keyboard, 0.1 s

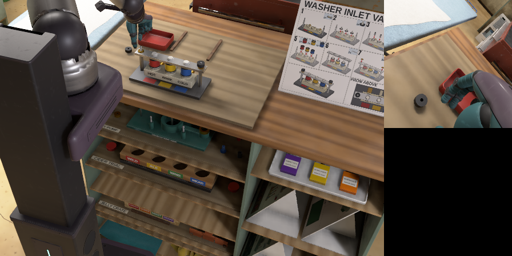R -164 897 1395, 1 100 -1, 10 1 100, 35, tips 14 22 124, 24 71 125, 6 71 125, -10 40 66, -21 39 59. Base. Camera 1856, 2 68 73, 100 -3 0

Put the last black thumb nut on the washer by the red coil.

> a5 f4 w4 q3
